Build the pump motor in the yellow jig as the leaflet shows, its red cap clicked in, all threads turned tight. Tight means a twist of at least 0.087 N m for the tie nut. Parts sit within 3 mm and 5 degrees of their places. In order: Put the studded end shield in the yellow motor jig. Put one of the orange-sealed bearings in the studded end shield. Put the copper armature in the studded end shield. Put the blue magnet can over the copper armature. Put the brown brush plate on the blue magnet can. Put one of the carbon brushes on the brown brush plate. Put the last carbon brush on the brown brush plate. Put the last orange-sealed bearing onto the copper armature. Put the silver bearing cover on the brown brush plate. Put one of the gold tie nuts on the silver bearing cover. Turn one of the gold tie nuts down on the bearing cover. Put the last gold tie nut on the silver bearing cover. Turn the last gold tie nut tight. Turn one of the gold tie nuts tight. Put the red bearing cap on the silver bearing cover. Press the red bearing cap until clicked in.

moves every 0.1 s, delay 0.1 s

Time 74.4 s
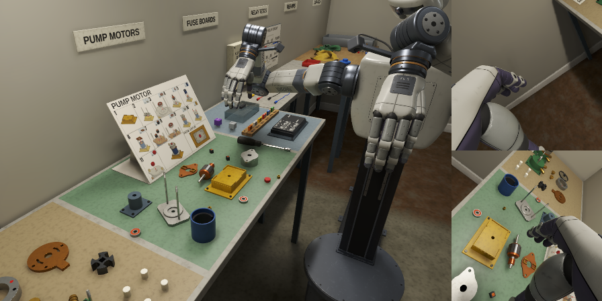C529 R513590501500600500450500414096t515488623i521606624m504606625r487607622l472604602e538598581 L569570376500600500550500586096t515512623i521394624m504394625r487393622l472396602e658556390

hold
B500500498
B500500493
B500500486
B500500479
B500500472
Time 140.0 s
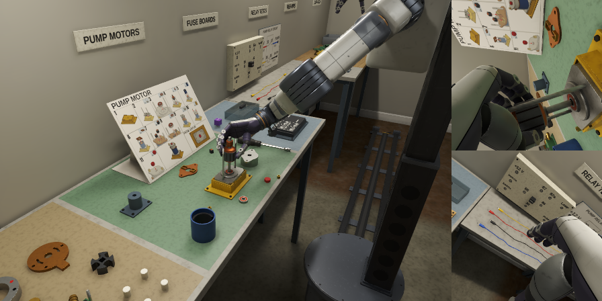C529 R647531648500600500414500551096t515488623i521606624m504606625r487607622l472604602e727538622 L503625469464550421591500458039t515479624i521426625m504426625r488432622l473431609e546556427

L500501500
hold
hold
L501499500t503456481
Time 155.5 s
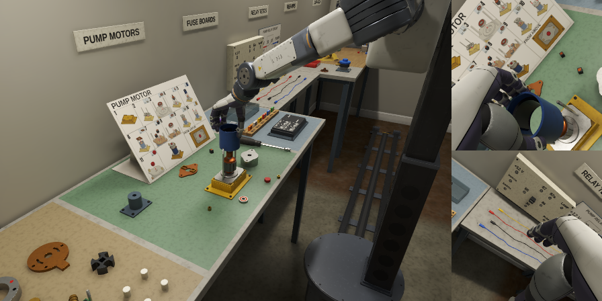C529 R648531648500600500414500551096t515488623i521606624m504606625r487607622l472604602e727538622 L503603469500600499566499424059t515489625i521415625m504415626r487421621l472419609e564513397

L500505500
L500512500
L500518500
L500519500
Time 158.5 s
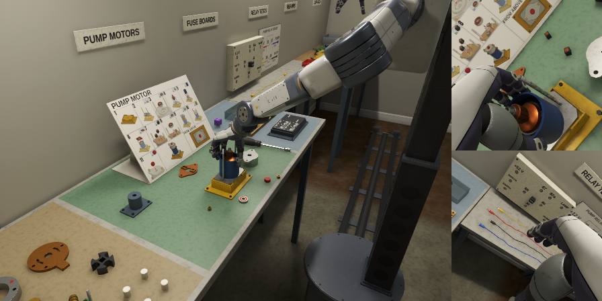C529 R648531648500600500414500551096t515488623i521606624m504606625r487607622l472604602e727538622 L503629469499600499565500424063t515491625i521414625m504413626r488420621l472419609e561533400

Lt500515499i500486500m500486500r500485500l500486497
Lt500513499i500490500m500490500
Lt500507500i500496500m500496500
L500498500m500502499
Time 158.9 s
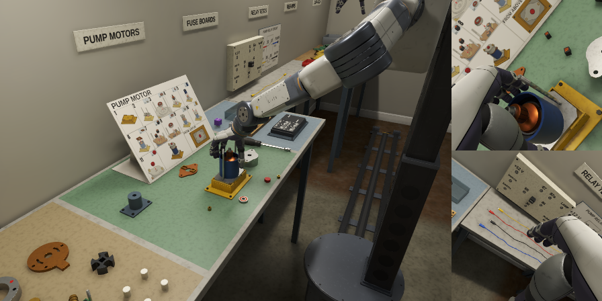C529 R648531648500600500414500551096t515488623i521606624m504606625r487607622l472604602e727538622 L503629469499600499565500424087t515504624i521402626m504402626r488406622l472405607e561533400

L500489500l500499500
L500476500t500498500l500499500
L500462500
L501456500
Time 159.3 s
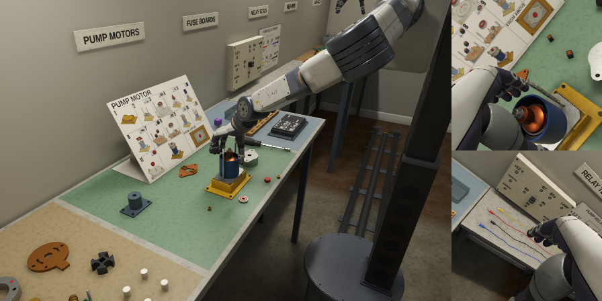C529 R648531648500600500414500551096t515488623i521606624m504606625r487607622l472604602e727538622 L503624469499600499565500424083t515502625i521404626m504404625r488404621l472403606e561530399

L501461500
L501470500
L500484500
hold
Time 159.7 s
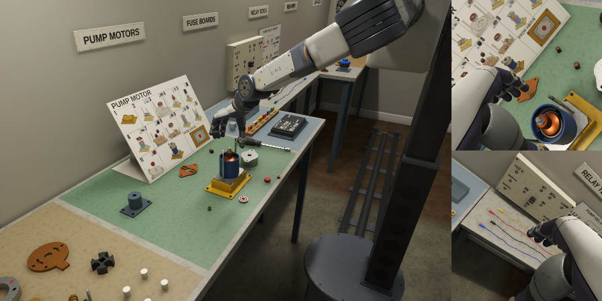C529 R648531648500600500414500551096t515488623i521606624m504606625r487607622l472604602e727538622 L503610469499600499565500424082t515502624i521404626m504404625r488404621l472403606e562518397

L500500500
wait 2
Lm500501500
Lt500503500i498497500m500512499r500507500l500502501
Lt500506500i496494499m501539482r500533492l502520504
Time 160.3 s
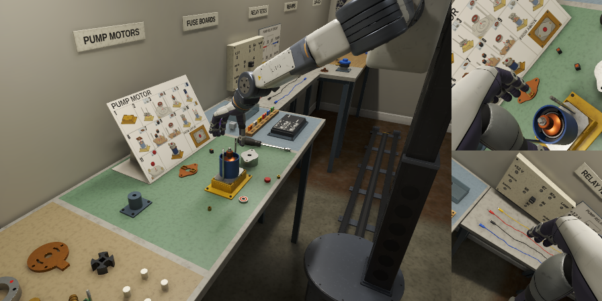C529 R648531648500600500414500551096t515488623i521606624m504606625r487607622l472604602e727538622 L503609469499600499565500424082t515502624i521404626m504405625r488404621l472403606e563517397

Lt500509499i495491498m502546464r502552469l506548493
Lt501508499i496493498m502538457r502545451l507556467
Lt500505499m502516469r502522456l505536451
Lm501505486r501505474l501511463
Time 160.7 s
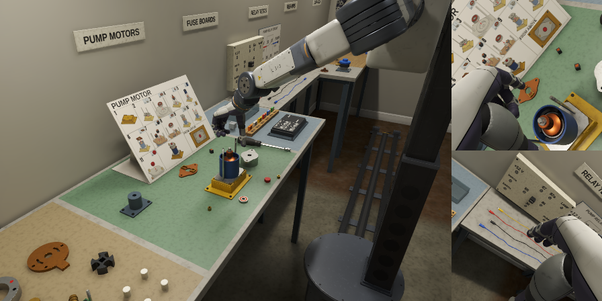C529 R648531648500600500414500551096t515488623i521606624m504606625r487607622l472604602e727538622 L503610469499600499565500424072t515510624i516395624m505452592r489455593l477450600e563517397

Lm500501493l499499482
Lm500500495r501501496l501500496
L498500501t500492502i499508502r500500498l501499497
L490500505500498500500t500484502i499518502
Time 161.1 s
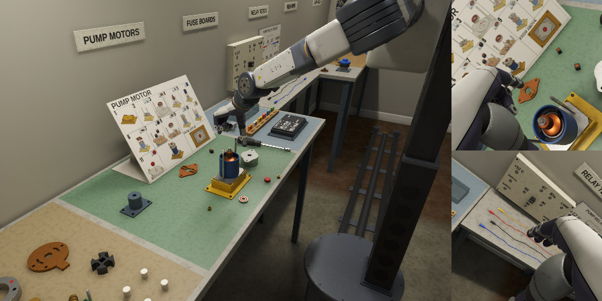C529 R648531648500600500414500551096t515488623i521606624m504606625r487607622l472604602e727538622 L503610469499600499565500424072t515512623i516394624m506457576r490460567l478462562e563517397

L480500510500496500500t500485501
L467500517501494500500t500489500i500512500
L457500522501493500500t500497499i500503499
L453504525501491500500i500499500e481549524
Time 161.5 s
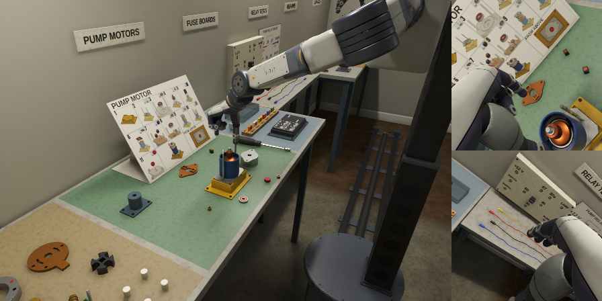C529 R648531648500600500414500551096t515488623i521606624m504606625r487607622l472604602e727538622 L497610472499600499568500427047t515496625i515412626m506456574r490460566l479461560e561524399

L453509525500490500500t500493500i501507500r500500499l500500499e480548530
L456519523500490501500t500497500i500501500r500501500
L460528521500490501500t500493500i500507500r500500499
L466539517500490501500t500501500i500497500r500500501
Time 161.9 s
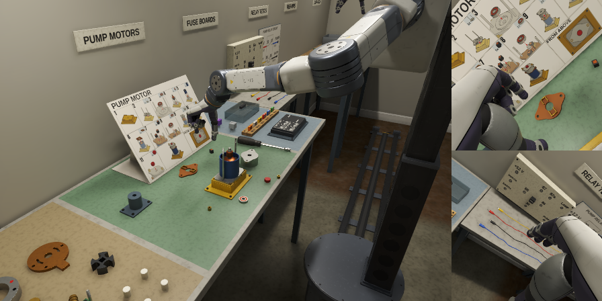C529 R648531648500600500414500551096t515488623i521606624m504606625r487607622l472604602e727538622 L479613481500600500576500435040t515492624i515417625m506456574r490460566l479461559e554543409

L472544514500491501500
L478548511500492501500
L481547510501492501500
L487541506
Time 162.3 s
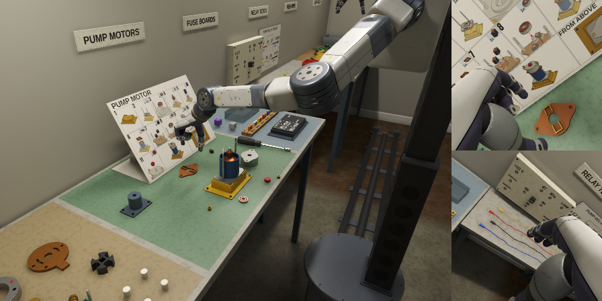C529 R648531648500600500414500551096t515488623i521606624m504606625r487607622l472604602e727538622 L468628487500600500583500445042t515492624i515414625m506456574r490460566l479461559e549557423

L494531502500497501500
L498517500
L501508499
hold
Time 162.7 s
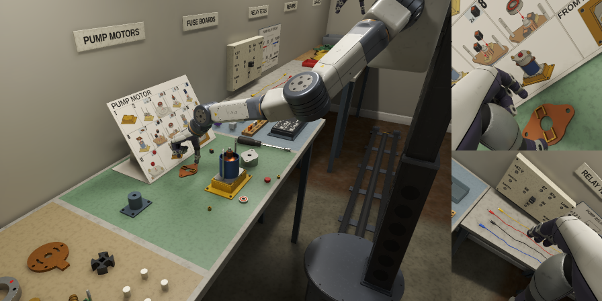C529 R648531648500600500414500551096t515488623i521606624m504606625r487607622l472604602e727538622 L465641489500600501586501449042t515492624i515414625m506456574r490460566l479461559e549564432

hold
hold
L499509500
L499518500
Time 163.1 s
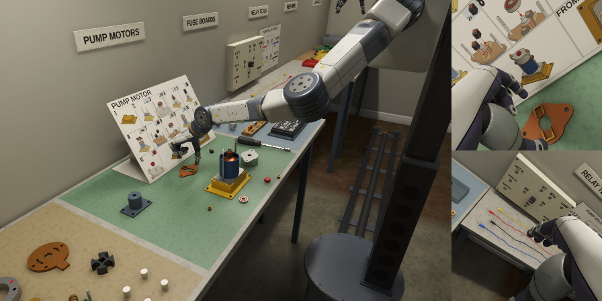C529 R648531648500600500414500551096t515488623i521606624m504606625r487607622l472604602e727538622 L465641489499600501586501449042t515492624i515414625m506456574r490460566l479461559e549564432

L500525500
L500522500
L500515499
hold
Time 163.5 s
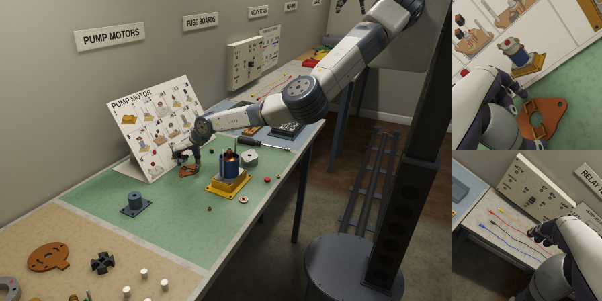C529 R648531648500600500414500551096t515488623i521606624m504606625r487607622l472604602e727538622 L465649489499600501586501449042t515492624i515414625m506456574r490460566l479461559e549567435

hold
hold
Lt500494500i500506500
Lt500488500i500512500
Li500512500
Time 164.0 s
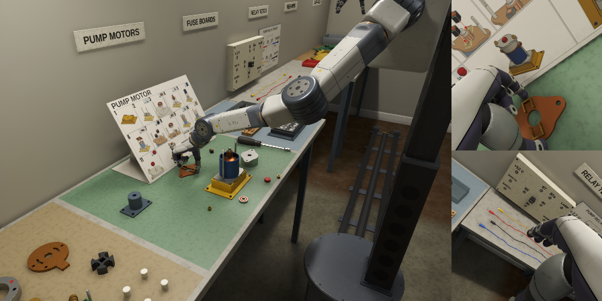C529 R648531648500600500414500551096t515488623i521606624m504606625r487607622l472604602e727538622 L465650489499600501586501449041t515492624i515415625m506456574r490460566l479461559e549568436

Lt500498500i500503500r500500499
Lt501493499i501507499m500500498r500500497l500500499
Lt501492499i501509499m500500497l500500497
L500500500t501488499i501511499m500500497r500500497
L500496500t500486499i501513499m500500497r500500497
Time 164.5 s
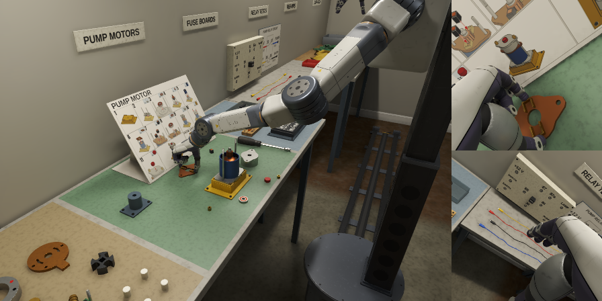C529 R648531648500600500414500551096t515488623i521606624m504606625r487607622l472604602e727538622 L465650489499600501586501449035t515488624i515420625m506456572r490460564l478461558e549568436

L500492500t500485498i501514498m500500497r500500497l501499498
L500487500t500484498i501516498m500500497r500500497l501499498
L500485501t501483498i501517498m500500497r500500497l501499498
L500488500
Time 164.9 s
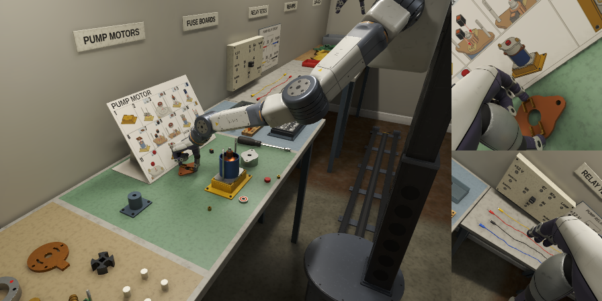C529 R648531648500600500414500551096t515488623i521606624m504606625r487607622l472604602e727538622 L465647489499600501586501449034t515487624i515420625m506456569r490460561l479460555e549567435

Lm500500497r500499497l500500498
hold
Li502517497m500500497l500500498
hold
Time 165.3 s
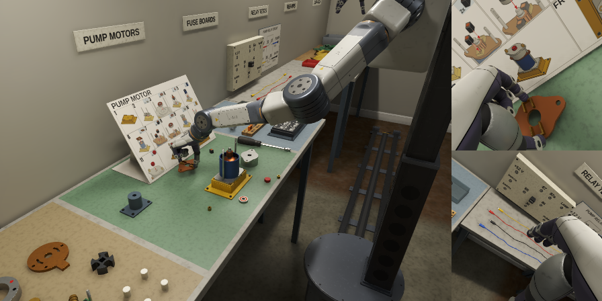C529 R648531648500600500414500551096t515488623i521606624m504606625r487607622l472604602e727538622 L465644489499600501586501449034t515487625i515420626m506456565r490459558l479460553e549566433

L502493500m500499498r500499499l500499499
L506479497
L510463494e503480471
L514450491r499499499l500499499e504472464
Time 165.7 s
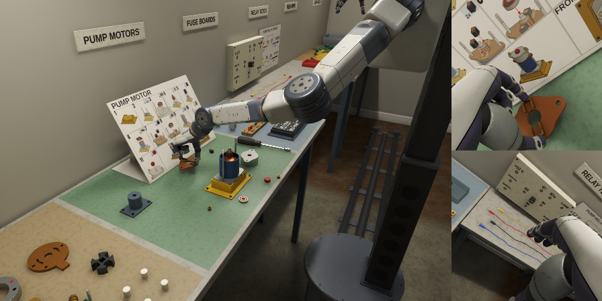C529 R647531648500600500414500551096t515488623i521606624m504606625r487607622l472604602e727538622 L466640488499600501586501449034t515487625i515421625m506455563r490458557l478459551e549565431

L516443491e505467463
L518440490501500500500
L522443488
L529448484
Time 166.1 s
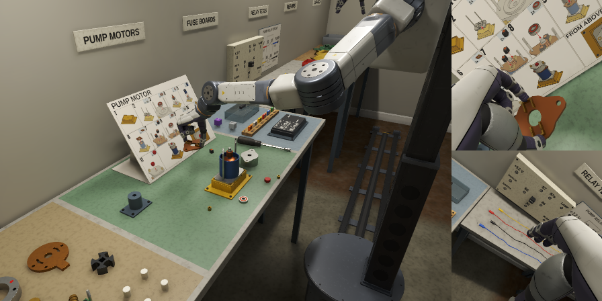C529 R648531648500600500414500551096t515488623i521606624m504606625r487607622l472604602e727538622 L472619485498600501586502449034t515487625i515421625m506455563r490458556l478458551e551553418

L537459479501499499500
L546473474
L552486471
L554495470500500500500
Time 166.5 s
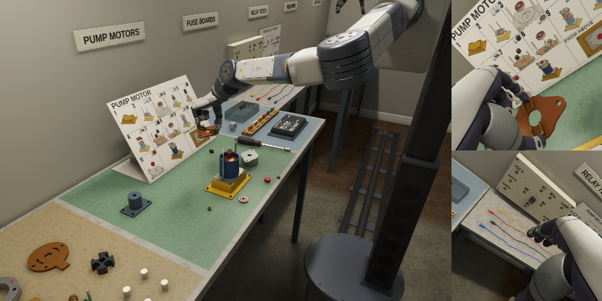C529 R648531648500600500414500551096t515488623i521606624m504606625r487607622l472604602e727538622 L486605476498600502587502450034t515487625i515421625m506455563r490458556l478458551e557536403

L546504475
L530515485
L513518494
L503512498
